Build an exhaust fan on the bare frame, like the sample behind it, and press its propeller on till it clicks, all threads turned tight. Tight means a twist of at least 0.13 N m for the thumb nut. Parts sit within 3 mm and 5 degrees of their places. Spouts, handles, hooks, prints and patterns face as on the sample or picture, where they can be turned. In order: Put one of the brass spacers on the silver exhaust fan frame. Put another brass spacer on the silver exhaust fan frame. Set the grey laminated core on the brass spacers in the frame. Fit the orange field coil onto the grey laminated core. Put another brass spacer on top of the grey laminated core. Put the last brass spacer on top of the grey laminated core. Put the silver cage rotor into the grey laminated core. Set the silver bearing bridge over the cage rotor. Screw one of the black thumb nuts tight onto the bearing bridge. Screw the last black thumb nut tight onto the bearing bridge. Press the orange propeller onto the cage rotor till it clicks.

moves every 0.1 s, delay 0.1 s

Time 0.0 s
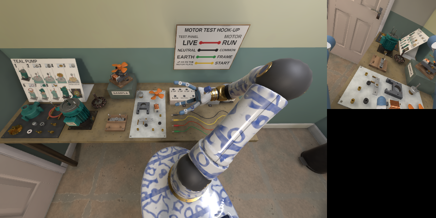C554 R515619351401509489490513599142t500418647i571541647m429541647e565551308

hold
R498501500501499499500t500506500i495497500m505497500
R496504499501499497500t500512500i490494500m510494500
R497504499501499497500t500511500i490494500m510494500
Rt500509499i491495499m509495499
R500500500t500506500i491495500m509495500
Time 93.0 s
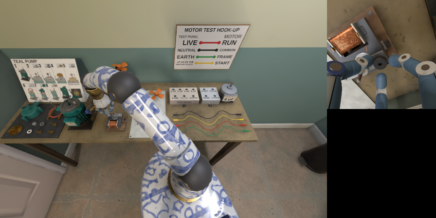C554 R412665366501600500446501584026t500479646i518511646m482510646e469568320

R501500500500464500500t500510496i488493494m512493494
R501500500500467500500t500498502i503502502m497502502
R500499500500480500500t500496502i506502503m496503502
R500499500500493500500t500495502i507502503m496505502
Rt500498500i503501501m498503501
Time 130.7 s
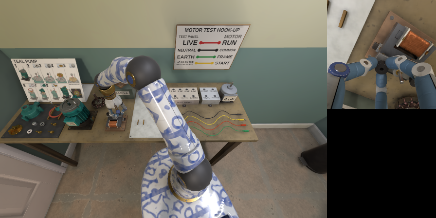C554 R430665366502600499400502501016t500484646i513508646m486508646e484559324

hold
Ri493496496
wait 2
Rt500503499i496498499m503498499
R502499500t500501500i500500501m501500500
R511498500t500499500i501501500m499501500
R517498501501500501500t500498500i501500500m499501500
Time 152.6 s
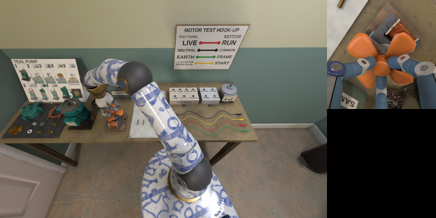C554 R421659366507600505402508481022t500481645i516509644m482510646e477562323

hold
hold
R500510500
R500507500
R499503500
R499501500
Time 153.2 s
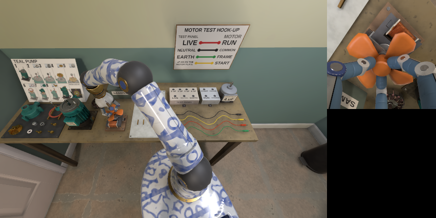C554 R421658365507600504402508481022t500482645i516509645m483510646e478561322

R500499500
R500498500
Rt500521489i474485483m528484481
Rt500517491i478488486m524487485
Rt500520490i475486484m526485483
Rt500522488i472485481m529483480
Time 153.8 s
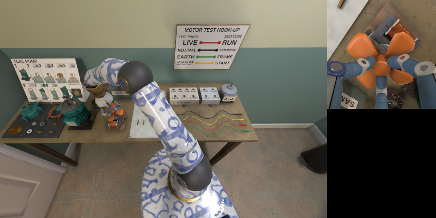C554 R421658365507600504402507481022t500481645i516509645m483510646e478561322

Rt500524487i471484479m530482478
R500500500
R500501500t500518491i477487486m524486485
Rt500506497i492495496m509495496
Rt500499500i501500500m499500500
Rt500499500i501501500m499501500
Rt500498500i501501500m499501500
Rt500498500i501501500m499501500
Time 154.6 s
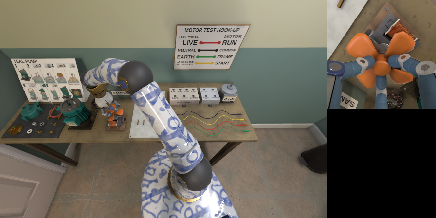C554 R421658365507600504402507481028t500478645i519510646m480511646e478561322

Rm499501500
Ri501501500
Rt500499500
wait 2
R500490500
R502479498501500502500
R510469492505500507500t500499500i501501500m499500500
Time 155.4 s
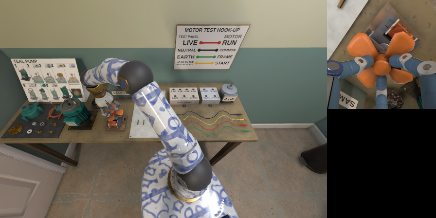C554 R421655365506600504402507481030t500477645i519511646m480512646e480559321

R518462485509499513500t500498501i502501501m499501500
R523462479512499518500i502501501
R526468477513499520500t500498501i502501501m499501500
R522477481510499516500m499500500
R515485488507500510500
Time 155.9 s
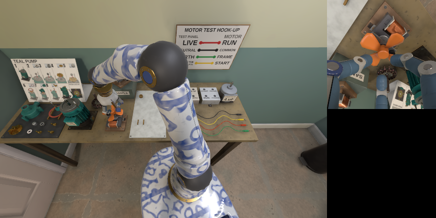C554 R431637356477594524404482479034t500475646i521512646m479513646e503536298

R507492494504500506500
R504496496501500503500
R502498498500500501500
R500499500
hold
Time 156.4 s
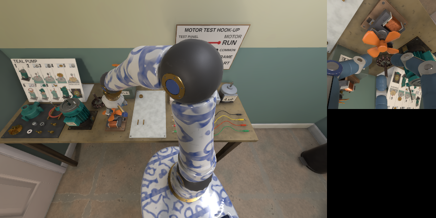C554 R434633353469591529406475478034t500475646i522513647m478513646e507534292

hold
hold
hold
hold
hold
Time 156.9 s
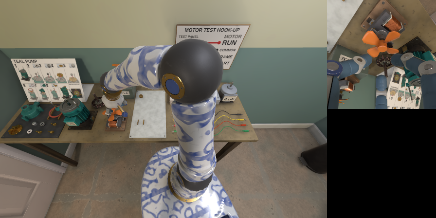C554 R434634354469591529406475478034t500475646i522513647m478513646e507534292

hold
hold
hold
hold
hold
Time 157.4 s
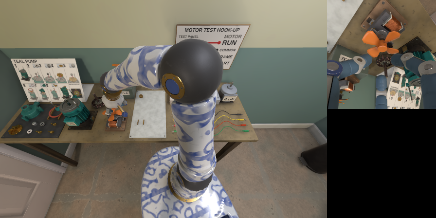C554 R434634354469591529406475478034t500475646i522513647m478513646e507534292

done
